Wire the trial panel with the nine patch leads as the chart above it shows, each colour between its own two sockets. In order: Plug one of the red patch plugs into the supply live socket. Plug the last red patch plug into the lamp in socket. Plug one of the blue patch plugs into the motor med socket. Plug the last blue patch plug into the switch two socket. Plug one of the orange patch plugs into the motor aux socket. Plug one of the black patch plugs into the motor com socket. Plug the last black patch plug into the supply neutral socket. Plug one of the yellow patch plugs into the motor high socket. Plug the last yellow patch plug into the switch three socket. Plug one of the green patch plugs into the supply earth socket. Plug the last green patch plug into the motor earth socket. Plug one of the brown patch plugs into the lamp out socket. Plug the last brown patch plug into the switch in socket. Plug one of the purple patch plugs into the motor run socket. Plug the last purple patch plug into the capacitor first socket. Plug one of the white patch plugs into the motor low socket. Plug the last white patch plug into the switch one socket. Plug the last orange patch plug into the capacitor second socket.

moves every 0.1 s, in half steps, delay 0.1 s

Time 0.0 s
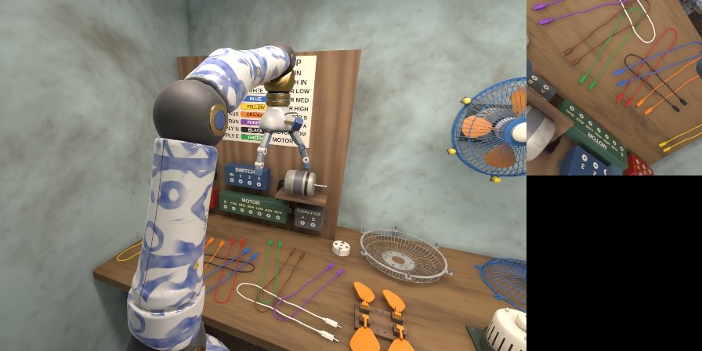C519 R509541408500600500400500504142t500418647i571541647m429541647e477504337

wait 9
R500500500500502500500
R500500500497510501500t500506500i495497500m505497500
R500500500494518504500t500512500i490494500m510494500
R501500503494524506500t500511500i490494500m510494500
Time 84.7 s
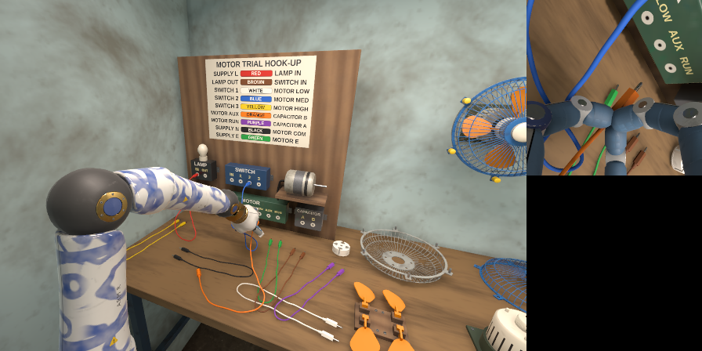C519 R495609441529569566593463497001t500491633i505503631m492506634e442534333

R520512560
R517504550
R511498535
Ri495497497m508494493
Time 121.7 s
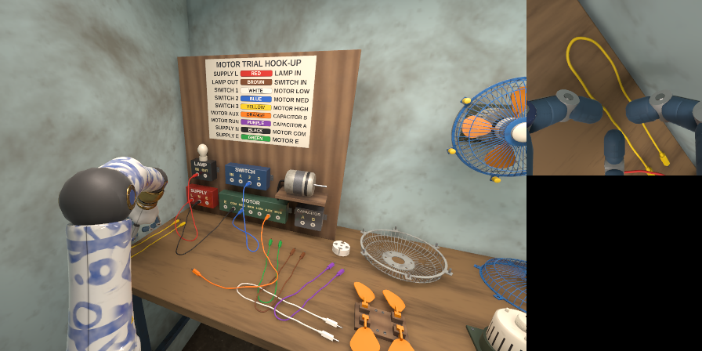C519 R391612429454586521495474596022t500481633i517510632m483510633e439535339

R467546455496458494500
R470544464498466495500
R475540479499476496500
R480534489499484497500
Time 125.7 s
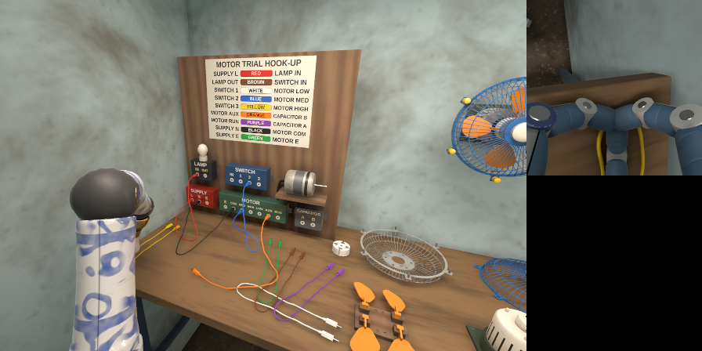C519 R383632406455589493441477577000t500495632i504504633m494506633e438537344

R572508461498470499500
R577508465496472499500
R579508466496474499500
R579508468498476499500
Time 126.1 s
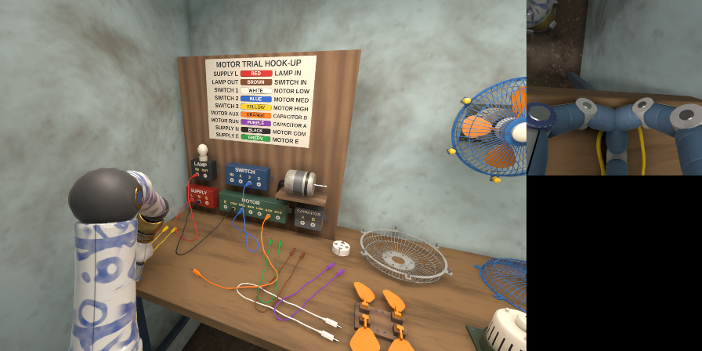C519 R396632399457589485427476564000t500495632i504504633m494506633e441536340

R581508468498478499500
R578508470496478499500
R575508471496480499500
R569508473498482499500
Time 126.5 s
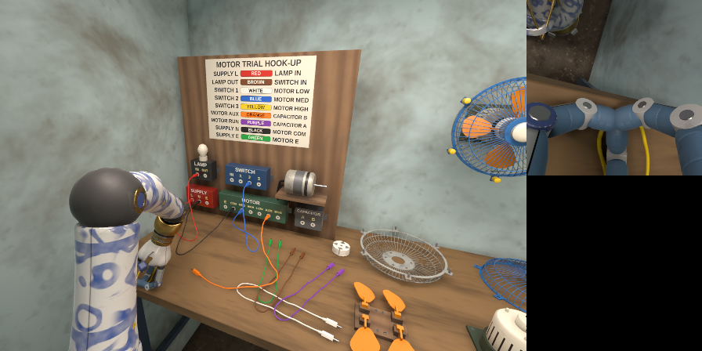C519 R414632392461589477417476550000t500495632i504504633m494506633e444535337

R563508475499484497500
R554508478499486497500
R546508482498490499500
R537508485498492499500
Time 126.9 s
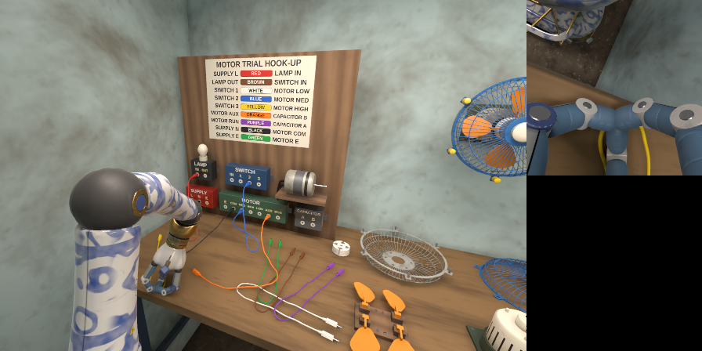C519 R427632387464589473411477540000t500495632i504504633m494506633e446534334

R530508487498494499500i482489483m517487484
R518506491t500507493i489492488m511491489
R510502495t500495498i502500495m499498496
R503492497t500487500i511505499m490503499
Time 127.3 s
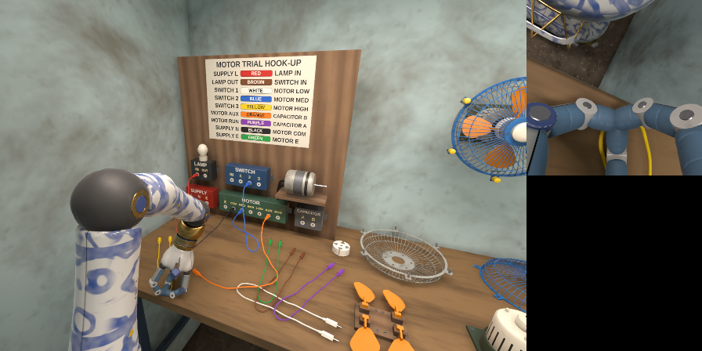C519 R433632385465589471410476536000t500495632i504504633m494506633e447534334

R501478498t500486501i511506500m489505501
R500454500t500490502
R500440500t500497501m495502501
R501458498
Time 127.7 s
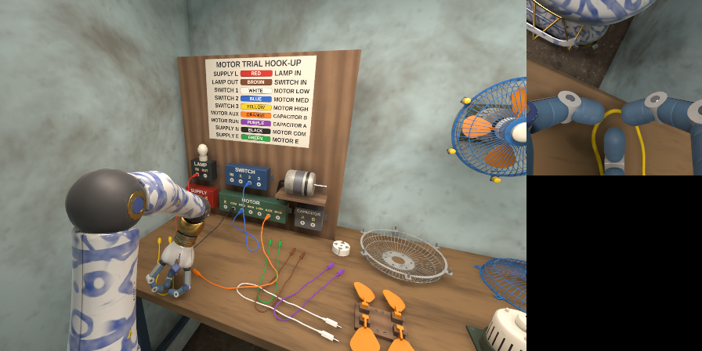C519 R433627385466589470410477536020t500481632i515508632m485509632e446533331

hold
hold
hold
R499480504498504499500
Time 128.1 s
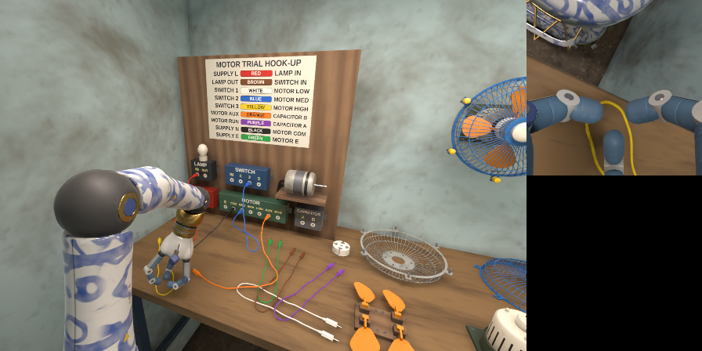C519 R433622385466589470410477536022t500481633i516509632m483509632e445533329

R497458509498510499500
R494448519499520502500
R490446528499534502500
R488452536499546502500
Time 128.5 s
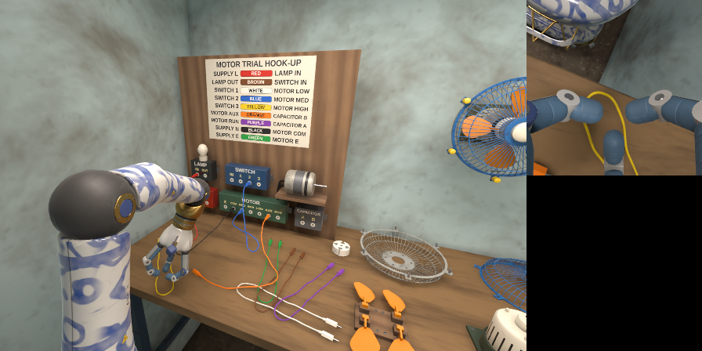C519 R432615387463589472413477543022t500481633i516509632m483509632e445533327

R484460541499552504500
R482470547500556506500
R483476551501560504500m501500500
R481482550501562504500
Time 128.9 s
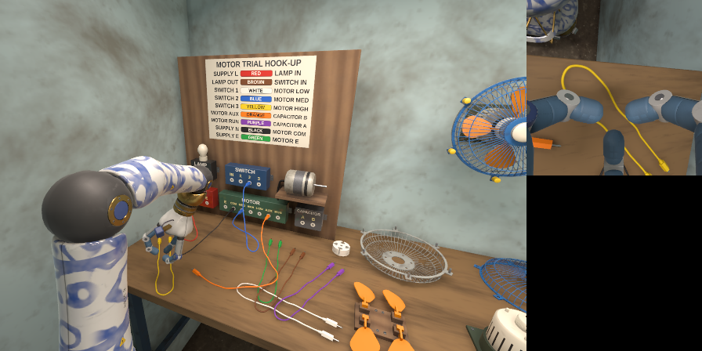C519 R429606396454588487435476572022t500481633i516509632m483509632e445532325

R479488550501564504500
R481494550502562505500
R480500552502564505500
R478504552503564503500
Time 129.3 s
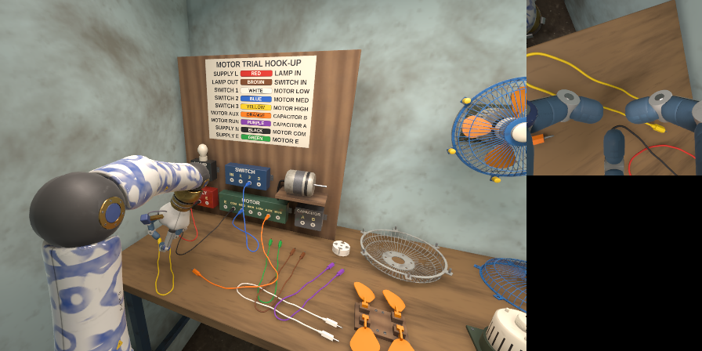C519 R424603408451587509475475594021t500481633i516509632m484509632e443532323

R478508552503564503500
R477512554503562503500
R477520554503562503500
R478524552506560502500
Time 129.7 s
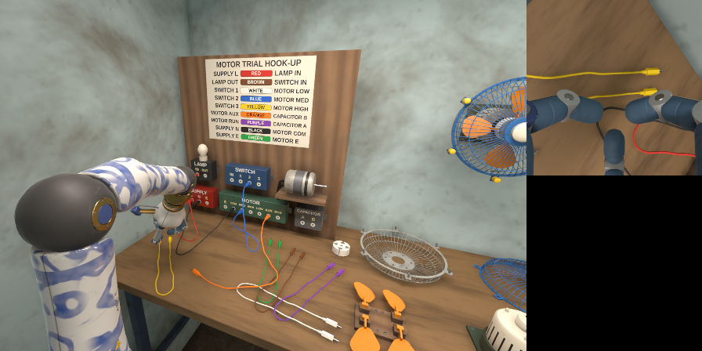C519 R421604418457585529515475596021t500481633i516509632m484509632e442532321

R479528550506554502500
R481530542504544499500
R485532537504536499500
R487532532504528499500
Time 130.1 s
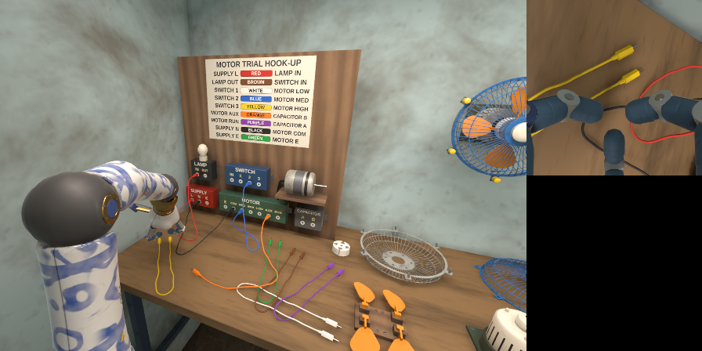C519 R416610431473584547556473579021t500481633i516509632m484509632e441532324

R488532528502522501500
R488534523502516501500
R492534518502510501500
R496522511
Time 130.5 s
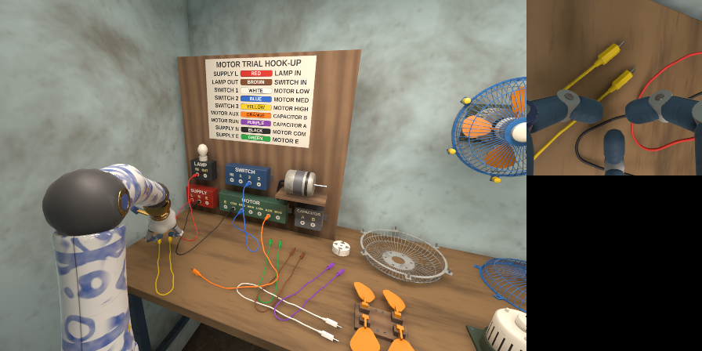C519 R414617437481583552568473568021t500481633i516509632m484509632e441533331

hold
hold
hold
R499508508
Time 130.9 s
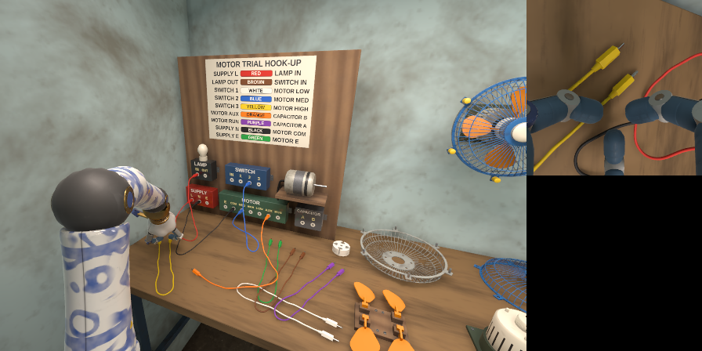C519 R413620439482583553570473566021t500481633i516509632m484509632e441534333

R498518518500496500500
R498526525500494500500
R497528527501494498500
R496530524
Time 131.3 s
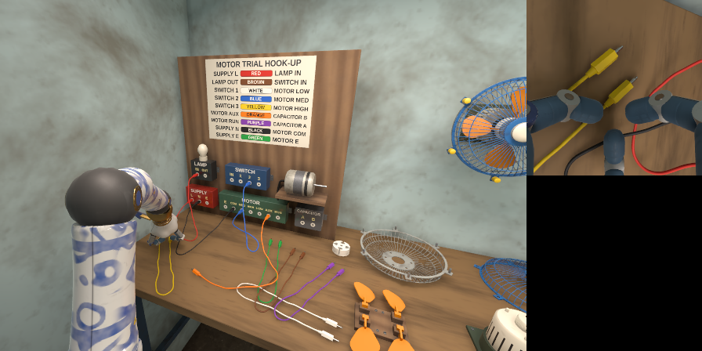C519 R413624443481583552568473568021t500481633i516509632m484509632e442535338

R496532518500498500500
R498526512
R499520508
R499516504
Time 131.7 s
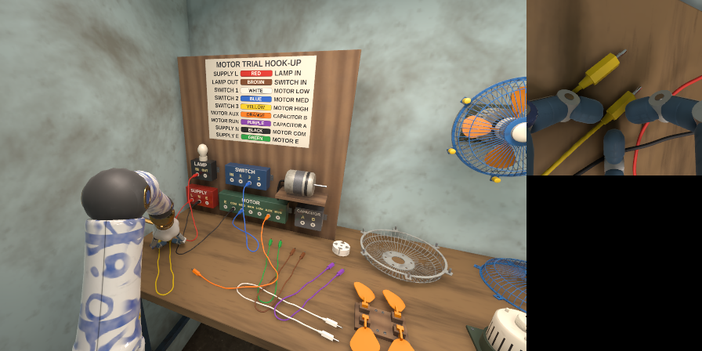C519 R412630446481583552567472569021t500481633i516509632m484509632e442537344

R501512503
R501512503t500503500i498499500m502499500
Rt500505500i496498500m503497500
hold
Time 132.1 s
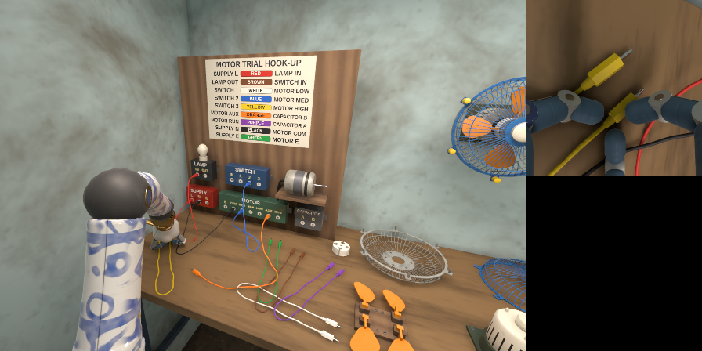C519 R412631446480583552567473569020t500482632i516509632m485510632e442538345

Rt500505500i496497500m503497500
Rt500504500i496497500m503497500
Rt500504500i496497500m503497500
R501508504502498501500t500504500i496498500m503497500
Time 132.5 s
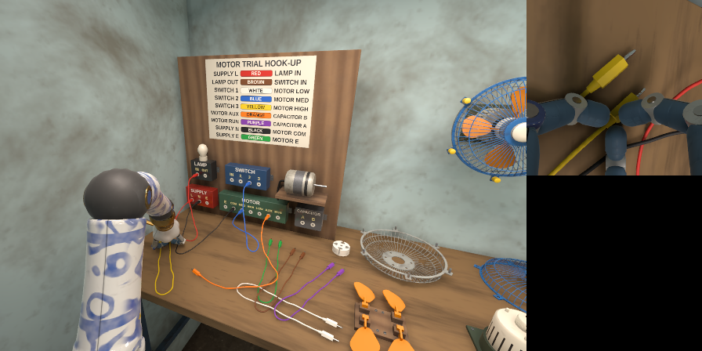C519 R412631446480583552567473569010t500487632i511506633m489508632e442538345

Rt500504501i500501500m503497501
Rt500504500i500501500m499499500
Rt500502498i496499498m502498498
R499508502t500503497i493496496m505496496
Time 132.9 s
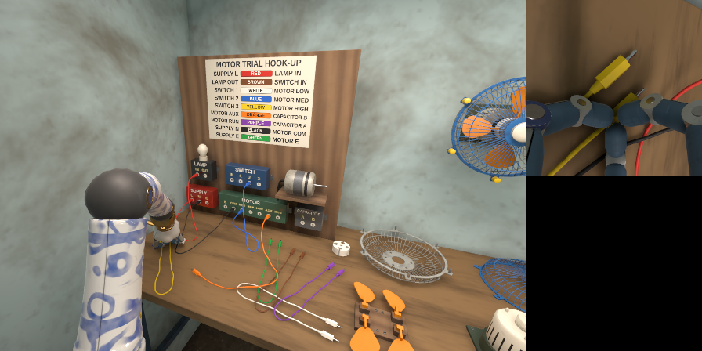C519 R412631446480583552566472570007t500491633i511506633m490507633e442538346

Rt500503497
Rm506495496
R500504500i495497498
R500502500
R499496502500500500500
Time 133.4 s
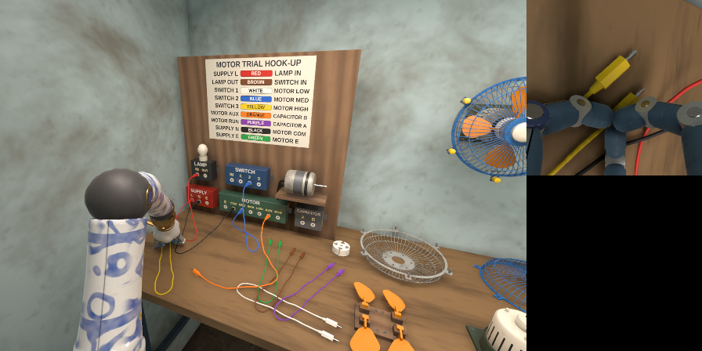C519 R412631446480583552566472570003t500490632i506503629m491507632e442538345

R499490502
R500482500
R501472498t500503498i499500500m503497497
R500464500
